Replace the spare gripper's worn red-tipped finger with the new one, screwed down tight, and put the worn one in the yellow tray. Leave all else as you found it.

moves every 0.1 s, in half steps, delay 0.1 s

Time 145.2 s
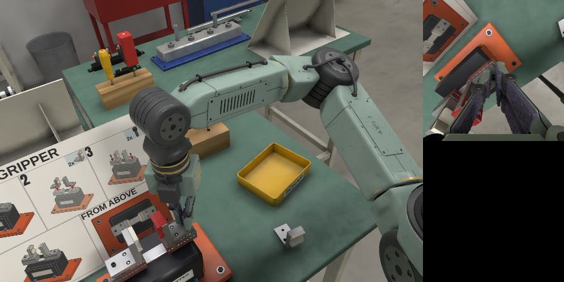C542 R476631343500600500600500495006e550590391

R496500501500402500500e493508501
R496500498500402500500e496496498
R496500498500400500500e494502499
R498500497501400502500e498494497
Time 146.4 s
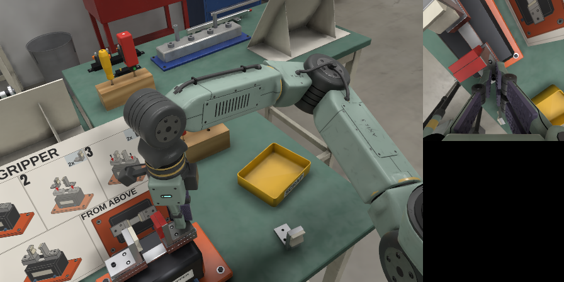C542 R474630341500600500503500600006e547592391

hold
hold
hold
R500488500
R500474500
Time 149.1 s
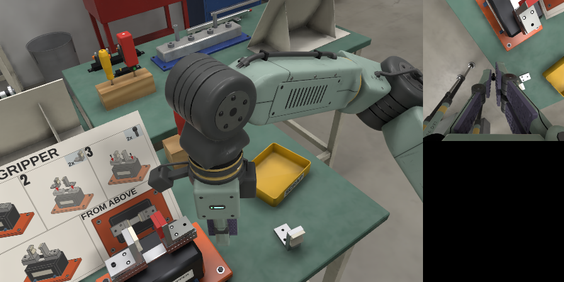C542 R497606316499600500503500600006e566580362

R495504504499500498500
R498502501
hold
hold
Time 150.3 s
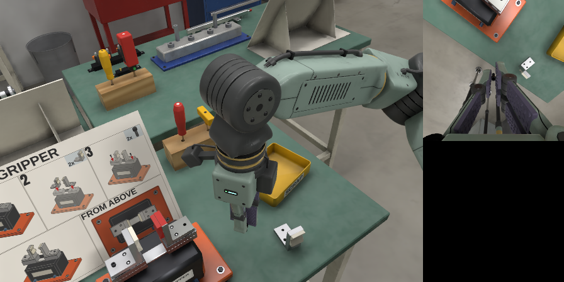C542 R505613328500600500545500589006e579581365

R540528547498586501500e576488499
R537528544500588500500e569486494
R535526541500588500500e563482489
R533526538500590500500e556482487
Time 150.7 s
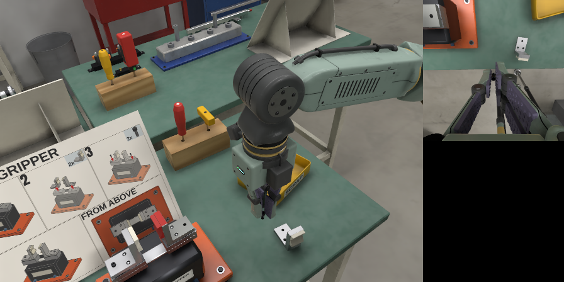C542 R514619338499600500590501544006e596579365

R527524535500588500500e543508499
R526526533500588500500
R526526533498586501500
R525524529498582501500e533514500
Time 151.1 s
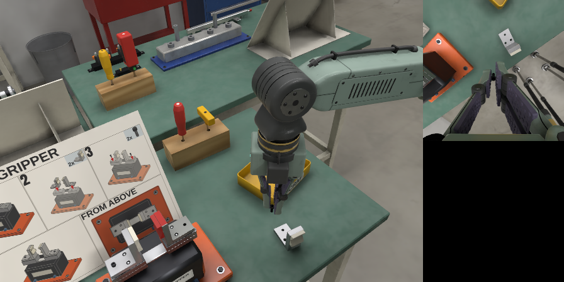C542 R520624345499600500598501480006e606579364

R521522524500572500500e525518503
R516522520499556498500e522506498
R515520519500538500500e522498493
R523532525500538500500e531504494
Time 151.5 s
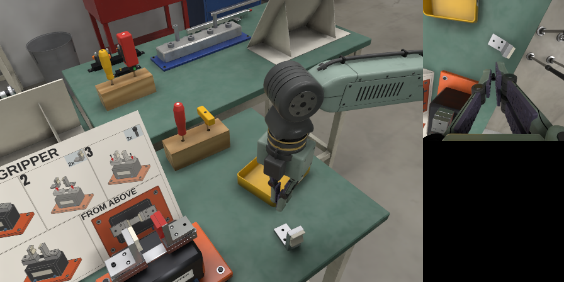C542 R524629350499600500578501437006e613581364

R529546533500544500500
R526556530498548501500e531540506
R520558525500546500500e524548511
R511548514500534500500e515530506
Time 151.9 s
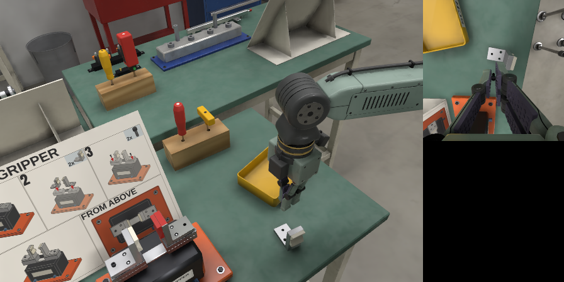C542 R529639357498600500553501415006e620585363

R505532506500520500500
R501514502
R500504500500502500500
hold
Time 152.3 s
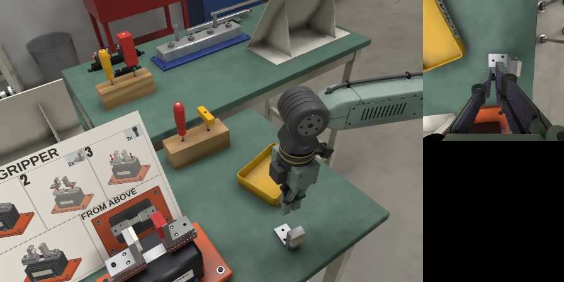C542 R530645358498600500542501409006e621589364

hold
R501512502
R501526502
R501544502
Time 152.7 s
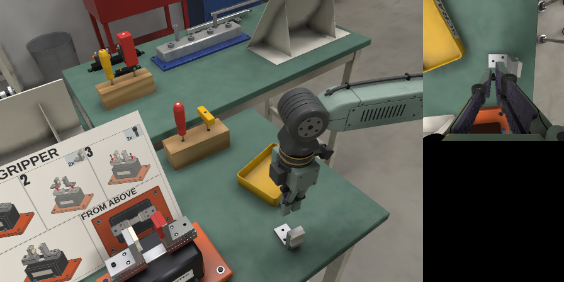C542 R531647358499600500541500409006e621590364

R501556502e499520506
R500558500
R500552500
R500538500
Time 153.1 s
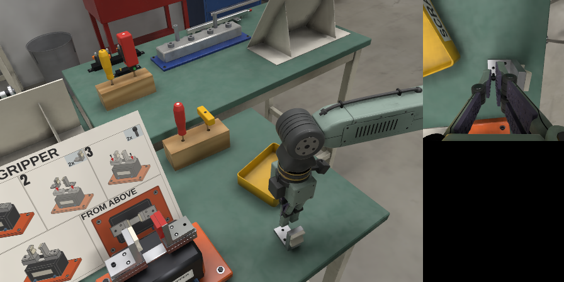C542 R531659358499600500541500409006e622594366

R500524500
R500512500
hold
hold
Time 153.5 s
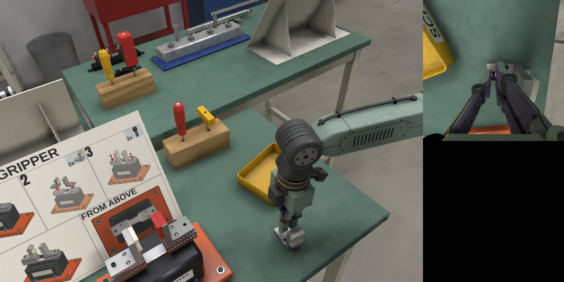C542 R531663358498600500542501409006e621598367

hold
R500506500
R500510500
R500512500
R500512500
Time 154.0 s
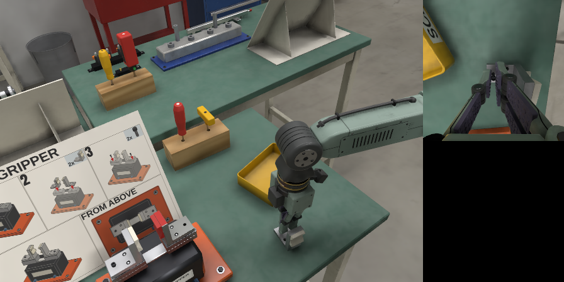C542 R531665358499600500542500409006e621598367

hold
hold
R500500500500502500500
hold
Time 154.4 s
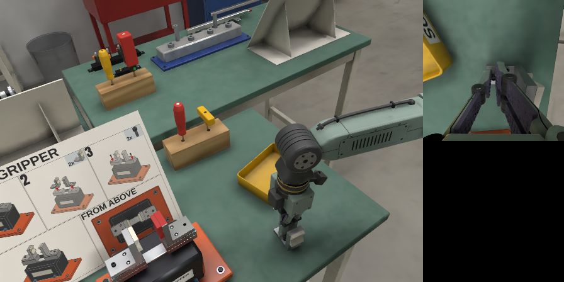C542 R531666358498600500541501409006e621599367

hold
R500500500500500500511
hold
hold
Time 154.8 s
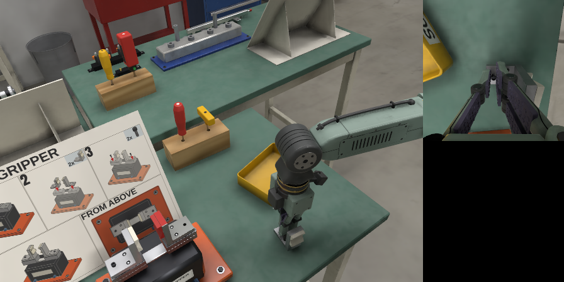C542 R531666358498600500541501409011e621599367

hold
R500498500
R500486500
R501470502e501478494
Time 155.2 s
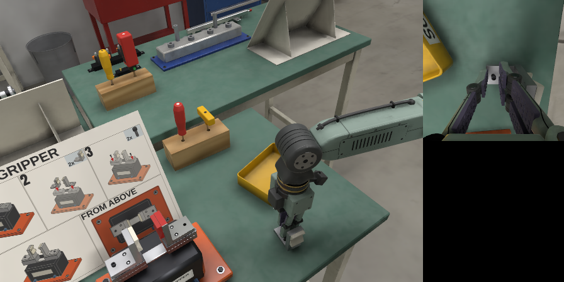C542 R531666358499600500541500409017e621599367

R501446502
R500430500
R499434498500498500500
R500444500503494500500e501472492
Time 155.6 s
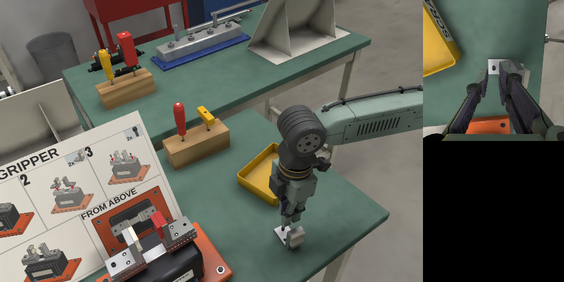C542 R531654358498600500541501409017e622594365

R497440500507486502500e503470490
R494428499512476506500e504472489
R486414496522460508500e503468488
R478404495530444509500e497464487
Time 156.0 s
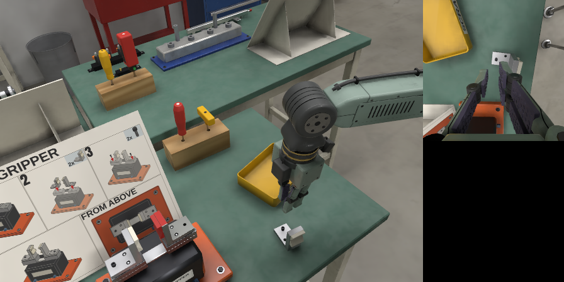C542 R530639358494600507553509416017e623588363

R469404489539434507500e491464489
R463416486544432504500e484468492
R454428483548432500500e475470497
R447440481550434496528e454494513
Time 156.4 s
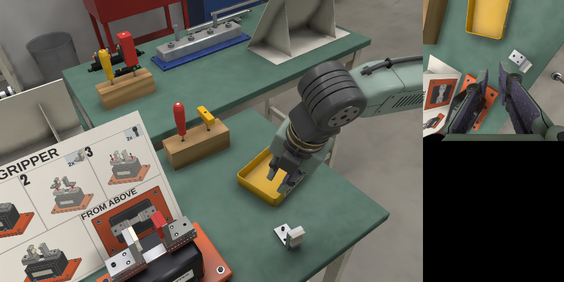C542 R523619356481593530584531456017e621580361

R441448477552436492500e441492513
R433454474554438488500e435478505
R421460468557442485500e416476503
R412468462558446483500e402472498
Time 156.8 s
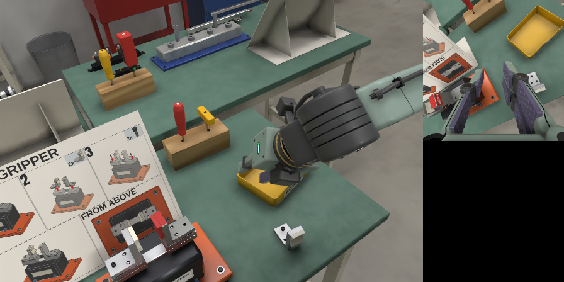C542 R509608351467579552594531513035e609576362

R404478459555454482500e385478494
R405486457548464483500e381490492
R419494462534474488500e396504490
R436498471521486494500e423498487
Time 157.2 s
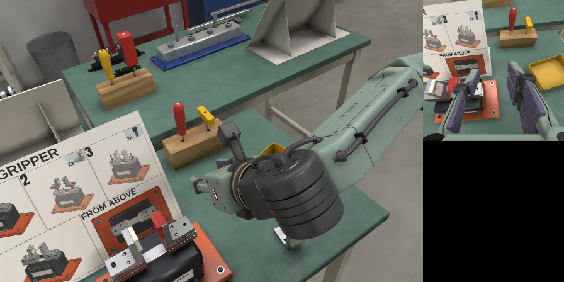C542 R489604342458561567587506549045e585572361

R443500476510494497500e437492481
R442502475e438494480
R436512471e422524488
R432524469e416534487
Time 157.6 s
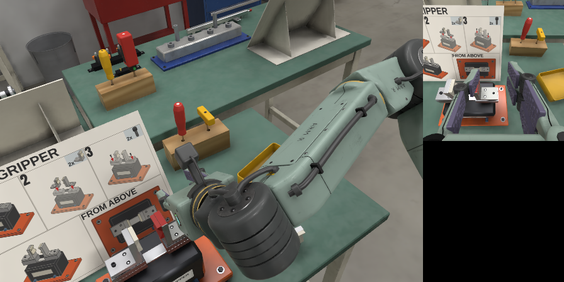C542 R477604336457557570585500553045e569571358

R451532477
R476528489
R496516498
hold
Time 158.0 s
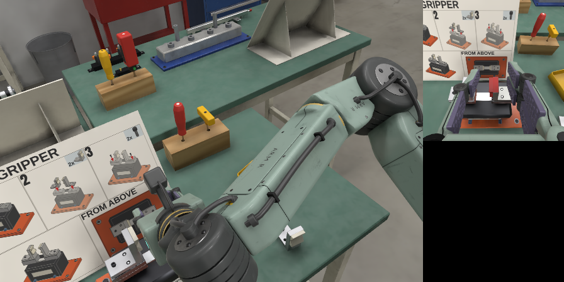C542 R468610332457557569585500553045e556576355

R500502500500498500500
hold
hold
R500510503
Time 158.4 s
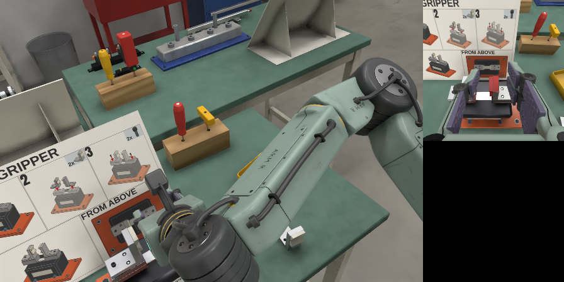C542 R468610332456557569584500554045e557577356

R497522505
R495536509
R495546509
R495552509
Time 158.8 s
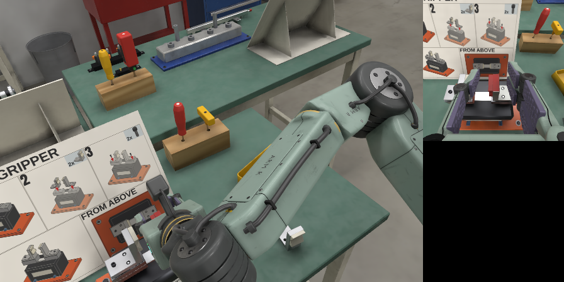C542 R467616333456557569584500554045e556579356

R495550509
R496538508
R497528505
R498514501
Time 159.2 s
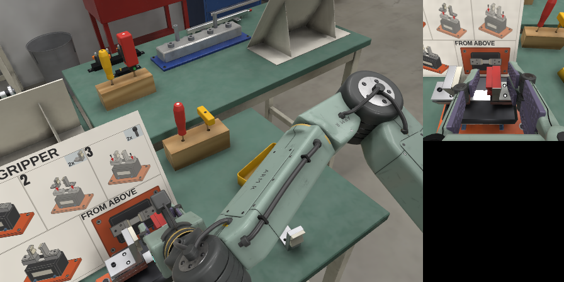C542 R466625335456557569584500554045e555584358

R500506500
hold
R501500502500500500464
hold
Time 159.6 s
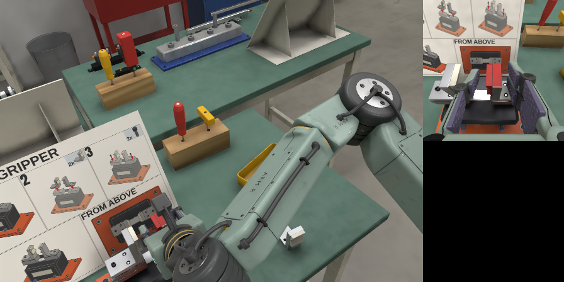C542 R466626335456557569584500554045e555585358

R500500500
hold
hold
hold
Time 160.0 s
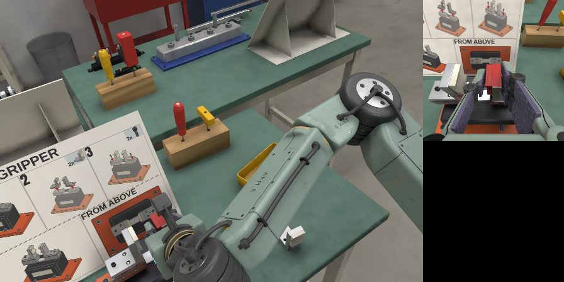C542 R466626335456557569584500554020e555585359

hold
hold
hold
hold
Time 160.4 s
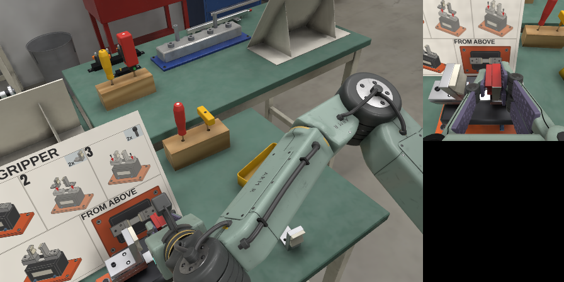C542 R466626335456557569584500554019e555585359

hold
hold
R498500501
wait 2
R500488500
R501474502
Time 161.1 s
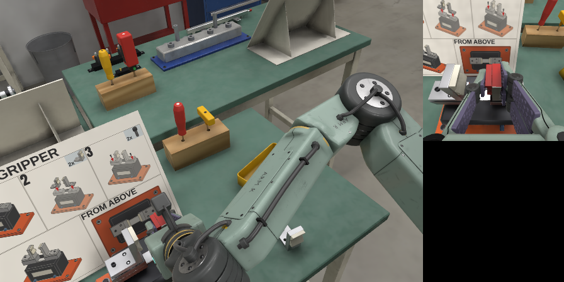C542 R466626335456557569584500554019e555585358

R506462508e517478499
R515460516500498500500
R537470537500496500500
R557486559500496500500
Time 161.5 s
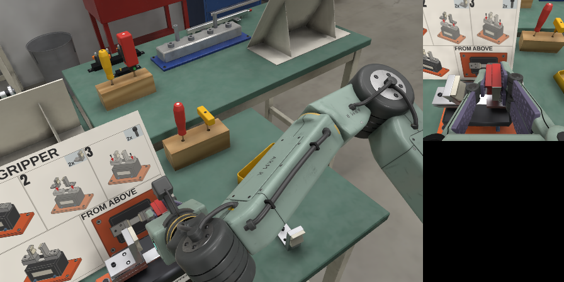C542 R468619338455557568584500555019e559581359

R572494578500496500500
R578498583500496500500
R581500584500496500500e637522525
R582500585500494500500e642526513
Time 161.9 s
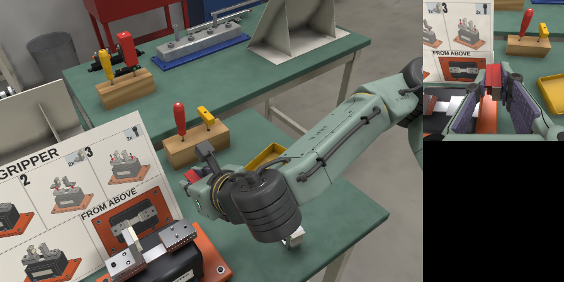C542 R484618355453557567582500558019e582584367

R584500587499494498500
R584502587499494498500
R584508587500494500500
R581514584501494502500
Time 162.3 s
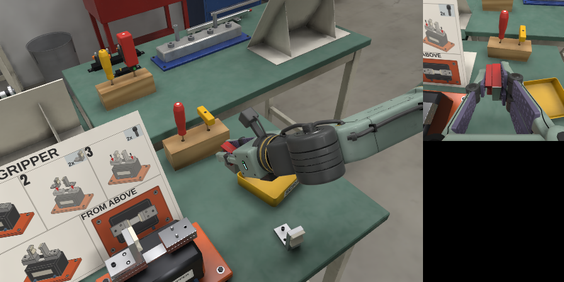C542 R502618373450558564579500562019e613592368

R577524579501492502500
R572534576502492499500
R563546567502494499500e586554460
R555558556500494500500
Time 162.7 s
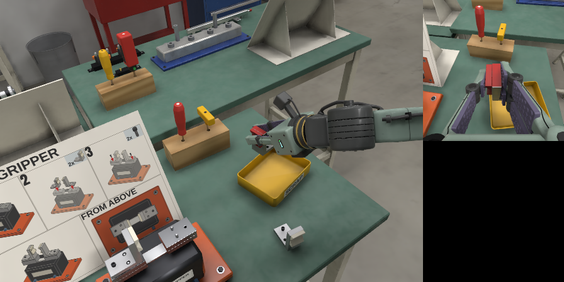C542 R518624390446557562575500566019e637605361

R543574542
R531580529500498500500
R514564514500498500500
R505542506
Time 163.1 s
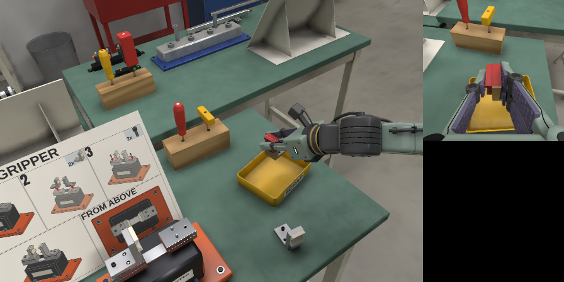C542 R526640399444557560573500568019e649618354

R502518499
hold
R500500500
hold
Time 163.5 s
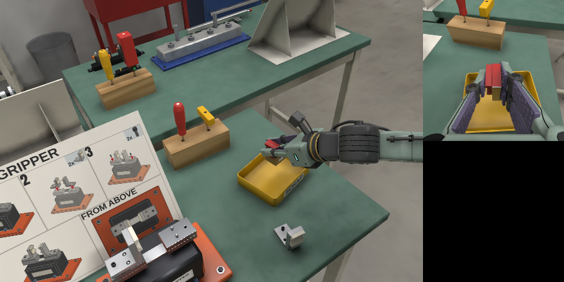C542 R527643399444557560573500568019e650622353

hold
hold
R500512500
R503526500
R503546500
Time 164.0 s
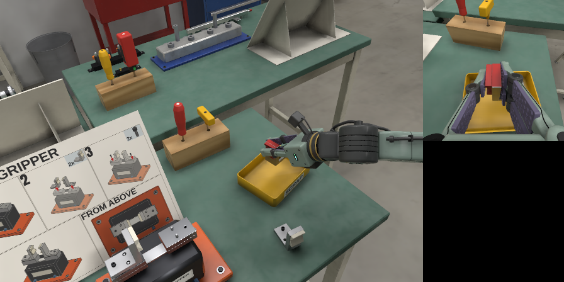C542 R526644399444557560573500568019e650622353

R500560500
R500560500498500501500
R502546499
R502532499
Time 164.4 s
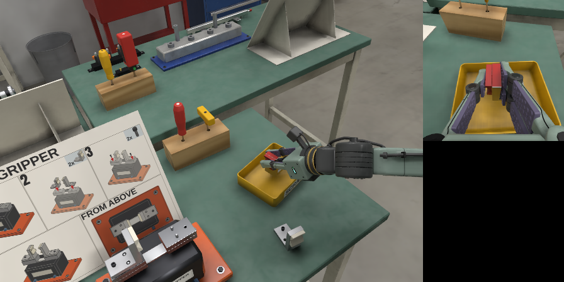C542 R527656399444557560573501568019e650630351

R500522500
R500512500
hold
hold
